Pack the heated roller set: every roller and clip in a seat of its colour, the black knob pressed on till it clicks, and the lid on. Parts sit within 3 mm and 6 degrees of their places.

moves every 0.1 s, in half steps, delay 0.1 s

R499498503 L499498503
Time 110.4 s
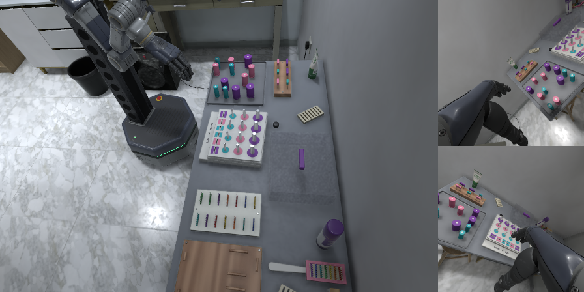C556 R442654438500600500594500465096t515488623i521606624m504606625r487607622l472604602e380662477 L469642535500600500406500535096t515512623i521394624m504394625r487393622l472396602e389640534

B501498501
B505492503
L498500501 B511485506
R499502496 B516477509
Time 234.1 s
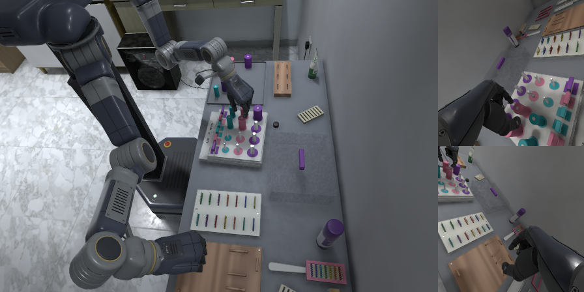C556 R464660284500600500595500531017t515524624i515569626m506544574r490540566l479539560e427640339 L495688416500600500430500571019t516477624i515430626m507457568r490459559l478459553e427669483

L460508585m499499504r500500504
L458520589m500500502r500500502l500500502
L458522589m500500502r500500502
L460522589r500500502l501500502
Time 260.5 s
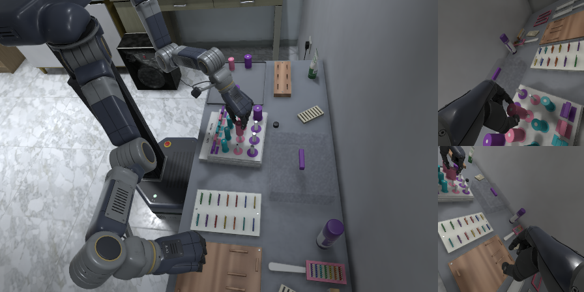C556 R464660284500600500595500531017t515524624i515569626m506544574r490540566l479539560e427640339 L495688398500600500430500571012t515473624i515435626m507455562r489457556l478458551e429665473

L498536502
L498524502
L498510502
hold
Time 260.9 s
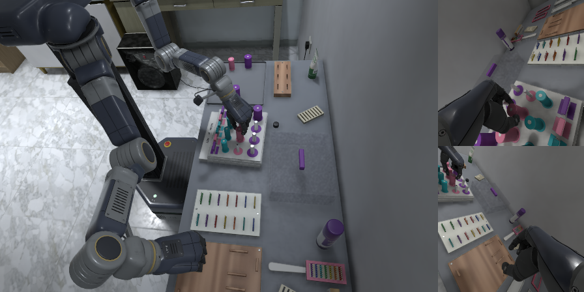C556 R464660284500600500595500531017t515524624i515569626m506544574r490540566l479539560e427640339 L494696398500600500430500571012t515473624i515435626m507455562r489457556l478458551e428666475

hold
L498498502
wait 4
Lt501491498i501509498
Lt500499500i500501500
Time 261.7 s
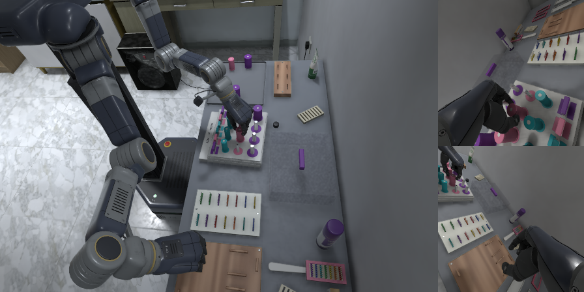C556 R464660284500600500595500531017t515524624i515569626m506544574r490540566l479539560e427640339 L494696398500600500430500571012t515473624i515435626m507455562r489457556l478458551e428667475

Lt500502500i500499500
Lt500503500i500498500
L498498502t500504500i500497500
L498494502t500507500i500491500m500501503r500501502l500501501
L498474502m500501506r501504504l501502505
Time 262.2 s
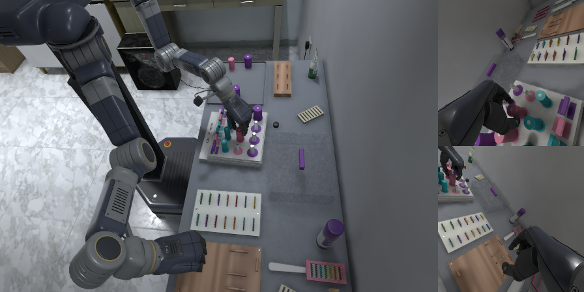C556 R464660284500600500595500531017t515524624i515569626m506544574r490540566l479539560e427640339 L494696398500600500430500571018t515477625i515432626m507455562r489457556l478458551e428666475

L498452506t500504500r500501505l501501504
L497436530m499500506r500501503l501502504
L497436558m499500506r500499505l501501504
L498466586l500501504
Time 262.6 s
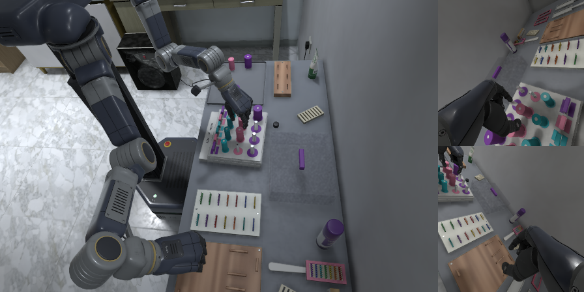C556 R464660284500600500595500531017t515524624i515569626m506544574r490540566l479539560e427640339 L494685402501600500430501571026t515482625i515424626m506456570r490459561l478461555e429666474

L497498604l500499503
L495514610m500500502r500500502l500500502
L495518610
L495518610r500501501
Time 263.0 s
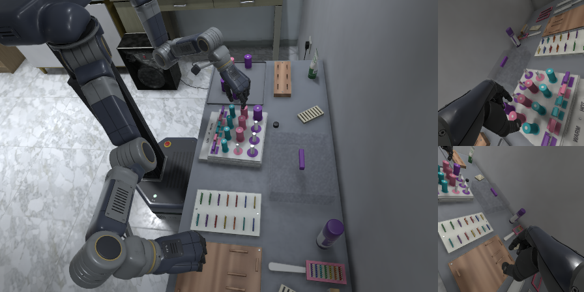C556 R464660284500600500595500531017t515524624i515569626m506544574r490540566l479539560e427640339 L494684424501600499430501571027t515482625i515424626m506456574r490459565l478461559e424670485

L495518610r500501501
L497518610
L497520608
L495530602502500502500
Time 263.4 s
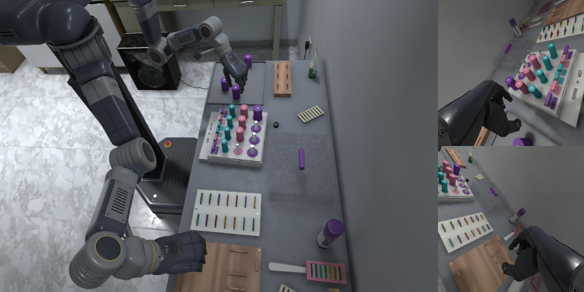C556 R464660284500600500595500531017t515524624i515569626m506544574r490540566l479539560e427640339 L493689448501600499430501571027t515482625i515424626m506457574r490460566l478461560e415673496

L496540590
L497544556
L497542524
L500526508
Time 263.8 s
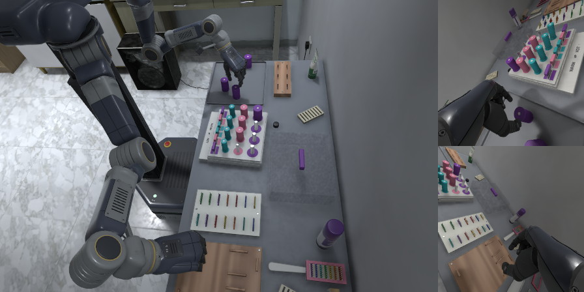C556 R464660284500600500595500531017t515524624i515569626m506544574r490540566l479539560e427640339 L493697464500600500430500571027t515482625i515424626m506457574r490460566l478461560e407673501

hold
hold
hold
hold
L498508500
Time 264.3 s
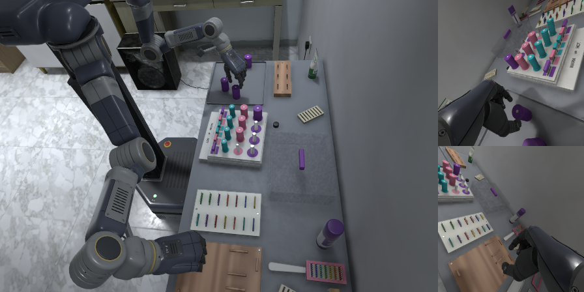C556 R464660284500600500595500531017t515524624i515569626m506544574r490540566l479539560e427640339 L493700464500600500430500571027t515482625i515424626m506457574r490460566l478461560e406673502

L498518502
L498524502
L498526502
L498520502
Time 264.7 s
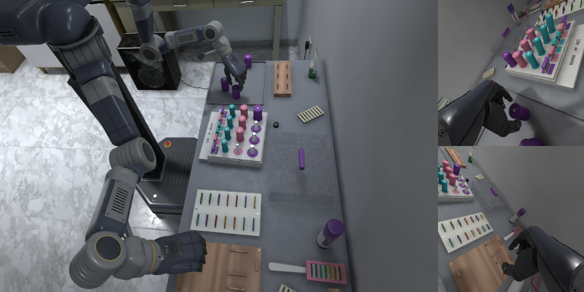C556 R464660284500600500595500531017t515524624i515569626m506544574r490540566l479539560e427640339 L493704464500600500430500571027t515482625i515424626m506457574r490460566l478461560e405673503

L498510502
hold
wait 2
Lt500495500i500508500
hold
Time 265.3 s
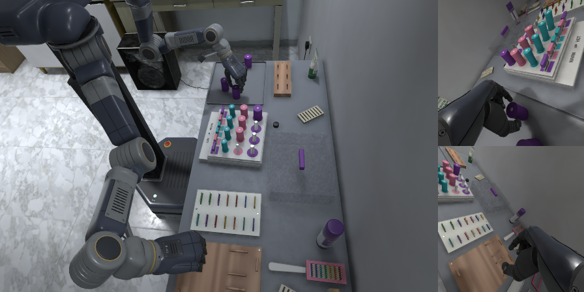C556 R464660284500600500595500531017t515524624i515569626m506544574r490540566l479539560e427640339 L493706464500600500430500571027t515482625i515424626m506457574r490460566l478461560e404673503

Lt500495500i500508499
Lt500495500i500508499
Lt500499500i500504499
L498496500t501492498i501509498m500500499r500500499l501499499
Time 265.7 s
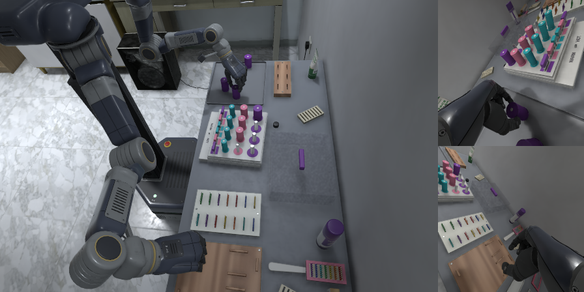C556 R464660284500600500595500531017t515524624i515569626m506544574r490540566l479539560e427640339 L493706464500600500430500571019t515478625i515431626m506457574r490460566l478461560e404673503

L502482490t501486496i502515496m500500497r500500497l501500497
L509464474t502481495i503518495
L515446450m500500497r500500497l501500497
L522436429m500500497r500500497l501500497
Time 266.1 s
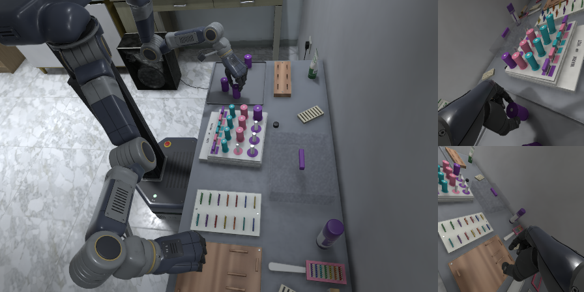C556 R464660284500600500595500531017t515524624i515569626m506544574r490540566l479539560e427640339 L493702461500600500430500571017t515476624i515433625m506456572r490460564l479461557e406673502

L524432421i502518495m500500497e563496446
L526432419m500500497r500500497l500500498
L524432419m500500497r500500497l500500498
L524432421
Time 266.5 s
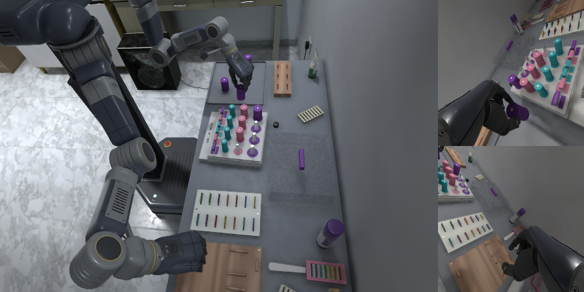C556 R464660284500600500595500531017t515524624i515569626m506544574r490540566l479539560e427640339 L499688444500600500430499571017t515477624i515433626m506456568r490460560l479461554e420672491

L524432421m500500497r500499498l500499498
L526432419
L526444415498500498500
L526464413m500499498r499499499l500499499
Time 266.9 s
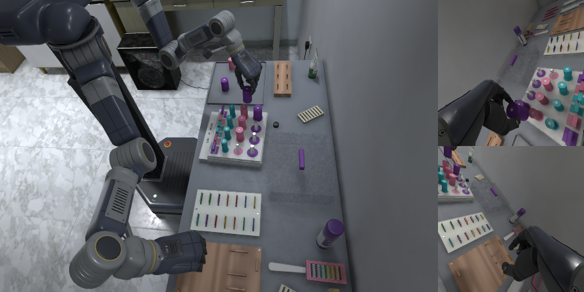C556 R464660284500600500595500531017t515524624i515569626m506544574r490540566l479539560e427640339 L505673426500600501430499571017t515477624i515433626m506456565r491459558l479460552e434666477

L522516431
L513562454
L505570480t501482496r500499499l500499499
L500554498
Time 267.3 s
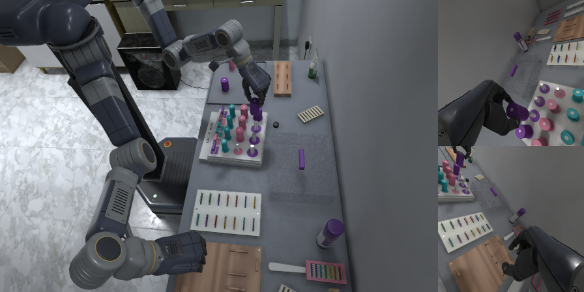C556 R464660284500600500595500531017t515524624i515569626m506544574r490540566l479539560e427640339 L510676410500600501430500571017t515477624i515433626m506455563r490459557l478459551e438661470

L498530504
L498510504
hold
L498500502
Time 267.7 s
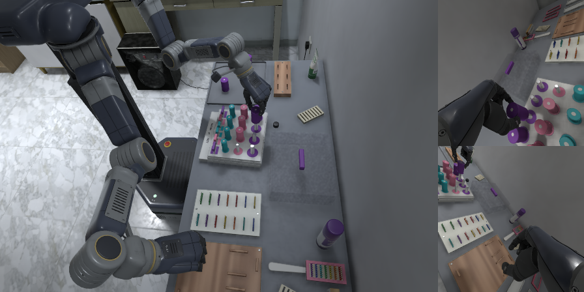C556 R464660284500600500595500531017t515524624i515569626m506544574r490540566l479539560e427640339 L510683409500600500430500571017t515476624i515433626m506455563r490458556l478458551e436663472

hold
hold
L500502502
L500504502
L498508502
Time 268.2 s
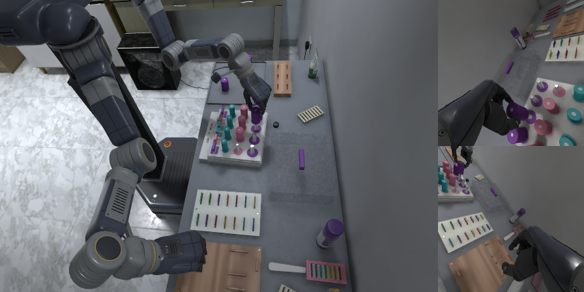C556 R464660284500600500595500531017t515524624i515569626m506544574r490540566l479539560e427640339 L511684409500600500430500571017t515476624i515433626m506455563r490458556l478458551e436663472

L498514502
L498526502
L498536502500500500500
L498540502
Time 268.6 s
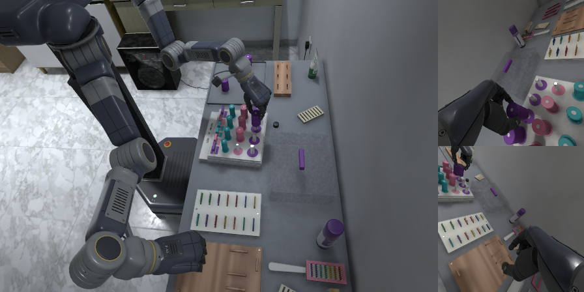C556 R464660284500600500595500531017t515524624i515569626m506544574r490540566l479539560e427640339 L510689409500600500430500571017t515476624i515433626m506455563r490458556l478458551e436663473

L498536502
L498524502
L498510502
hold
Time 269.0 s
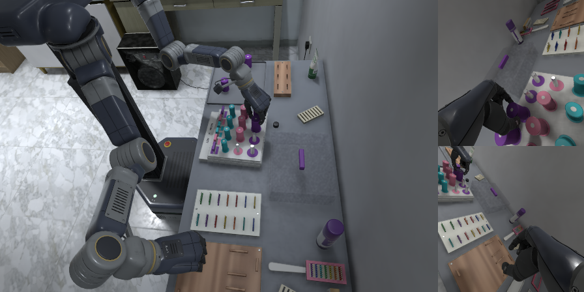C556 R464660284500600500595500531017t515524624i515569626m506544574r490540566l479539560e427640339 L510695409500600500430500571017t515476624i515433626m506455563r490458556l478458551e434665475

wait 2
Lt500491498i501509498
Lt499500500i500501500
Lt500502500i500499500
Lt500503500i500497500
Lt500503500i500496500
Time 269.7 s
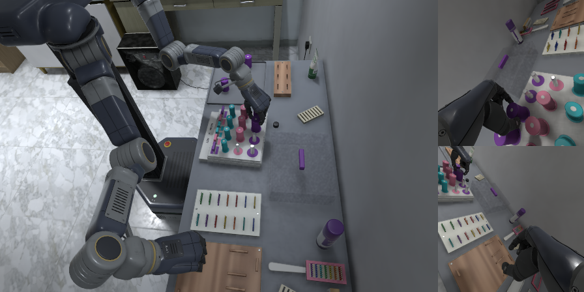C556 R464660284500600500595500531017t515524624i515569626m506544574r490540566l479539560e427640339 L510696409500600500430500571020t515478625i515432626m506455563r490458556l478458551e434665475

L498494502t500504500i500494500m500501503r500501502l500501501
L498476504t500501500m500500506r500503503l501502505
L498456508i500498500m500500506r500501506l500501504
L493446532m500500506r500501504l501502504
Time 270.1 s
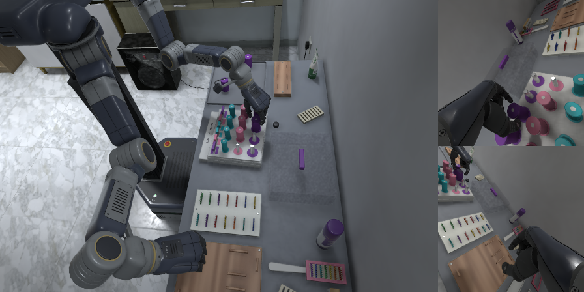C556 R464660284500600500595500531017t515524624i515569626m506544574r490540566l479539560e427640339 L510694409500600500430500571026t515482624i515426626m506456566r490459558l478459552e434665474

L486448562m500501505r500500503l500501504e490508510
L480474588r500500502l501501504
L477502601m500500502r500500502l500499503
L477514607m500500502r500500502l501500502
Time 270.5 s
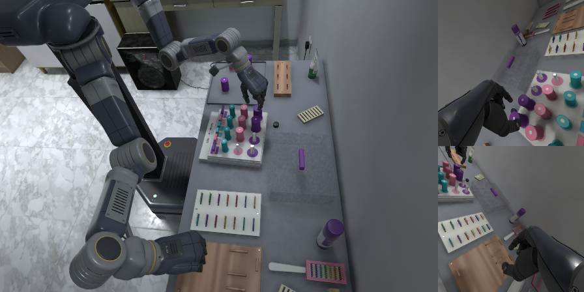C556 R464660284500600500595500531017t515524624i515569626m506544574r490540566l479539560e427640339 L508684421501600500430501571025t515481624i515426626m506457573r490460563l478461558e432667478

L477514605r500500502l500500501
L477516605r500500502
L477516603
L477516603
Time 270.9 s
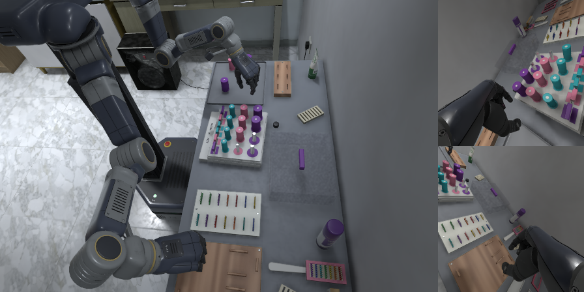C556 R464660284500600500595500531017t515524624i515569626m506544574r490540566l479539560e427640339 L503687444501600500430501571025t515481624i515426626m506457574r490460565l479461559e423671489

L477514605
L477514605
L477516605
L477516605
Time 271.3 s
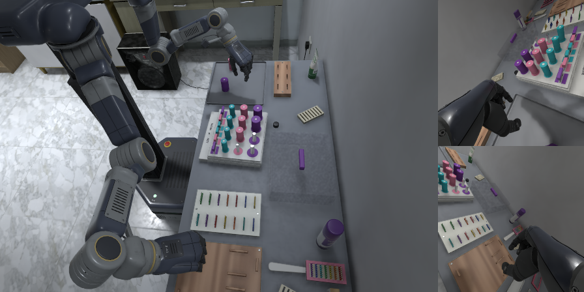C556 R464660284500600500595500531017t515524624i515569626m506544574r490540566l479539560e427640339 L498691467501600500430501571025t515481624i515426626m506457574r490460566l478461560e414673497

L475516605
L477514605
L477514603
L477516603
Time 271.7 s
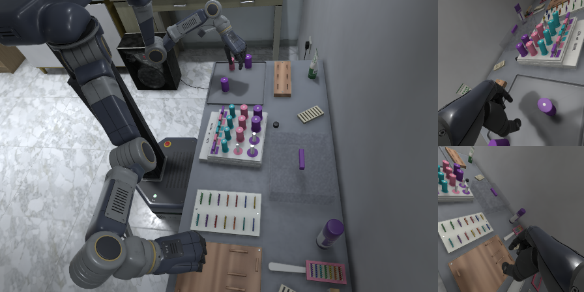C556 R464660284500600500595500531017t515524624i515569626m506544574r490540566l479539560e427640339 L494694490501600500430501571025t515481624i515426626m506457574r490460566l478461560e409673499

L480516598
L484518572
L491518544
L495512520
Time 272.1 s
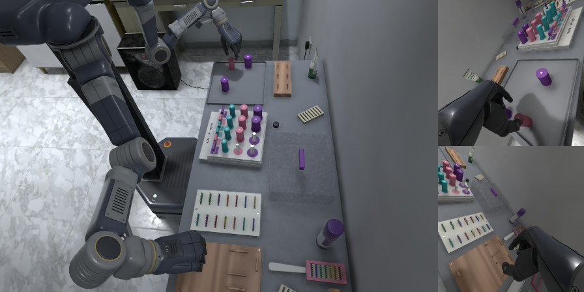C556 R464660284500600500595500531017t515524624i515569626m506544574r490540566l479539560e427640339 L489698510501600499430501571025t515481624i515426626m506457574r490460566l478461560e411673497

L498504506
L498500502
L498500502
hold
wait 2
